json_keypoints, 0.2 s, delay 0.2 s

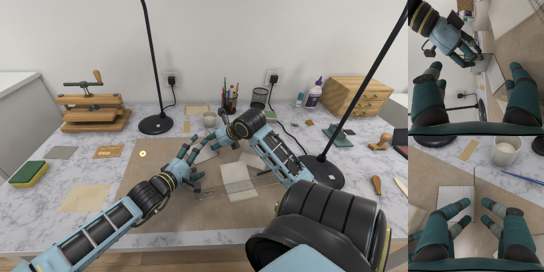R 433 -484 822, 62 -18 -76, -27 -96 1, 18, tips 19 -17 131, 19 17 131, -19 17 131, -19 -17 131. L 413 -361 841, 14 -98 -17, -7 16 -98, 112, tips 19 66 131, 19 -66 131, -19 -66 131, -19 66 131. Head -47 39. Camera 111 -65 1274, 53 -57 -63, -73 -68 0
{"right": {"points": [358.9, -461.9, 913.3, 438.6, -465.6, 821.8, 428.3, -502.0, 822.0], "thumb": [18.6, -17.2, 130.9], "index": [18.6, 16.9, 131.2], "middle": [-18.6, 16.9, 131.2], "ring": [-18.6, -16.9, 131.2]}, "left": {"points": [396.5, -244.2, 860.6, 408.3, -351.0, 775.9, 417.7, -371.7, 905.6], "thumb": [18.6, 66.1, 131.0], "index": [18.6, -66.1, 131.0], "middle": [-18.6, -66.1, 131.0], "ring": [-18.6, 66.1, 131.0]}, "head": [-0.819, 0.680]}

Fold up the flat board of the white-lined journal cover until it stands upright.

{"right": {"points": [358.5, -462.0, 913.6, 436.1, -473.5, 822.1, 430.2, -494.2, 822.3], "thumb": [18.6, -8.2, 131.0], "index": [18.6, 8.4, 131.2], "middle": [-18.6, 8.4, 131.2], "ring": [-18.6, -8.4, 131.2]}, "left": {"points": [396.4, -244.5, 861.1, 408.1, -351.2, 776.2, 417.6, -372.1, 905.9]}}
